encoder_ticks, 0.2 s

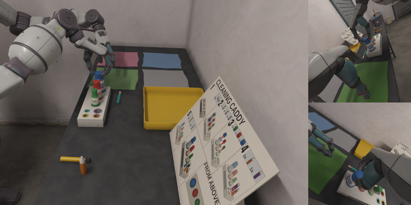R joints 59 12 -57 102 11 -95 59, 687 112 139, 2 1 -100, 100 -2 1, 29, tips 21 31 153, 30 81 154, 5 80 154. L joints 34 43 -12 92 86 -68 -54, 684 320 97, 14 -22 -97, -48 84 -26, 119, tips 21 14 152, 30 -130 154, 6 -130 154. Torso joints 528. Base. Camera 881 -876 611, 6 84 -54, 100 -3 6
2722,2184,1402,3204,2177,971,2717,29,21,31,153,30,81,154,5,80,154,2439,2539,1909,3100,3026,1279,1436,119,21,14,152,30,-130,154,6,-130,154,528,0,0,2048

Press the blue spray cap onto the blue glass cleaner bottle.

2722,2184,1402,3204,2177,971,2717,31,21,30,153,30,82,154,6,81,154,2439,2539,1909,3100,3026,1279,1436,119,21,14,152,30,-130,154,6,-130,154,528,0,0,2048
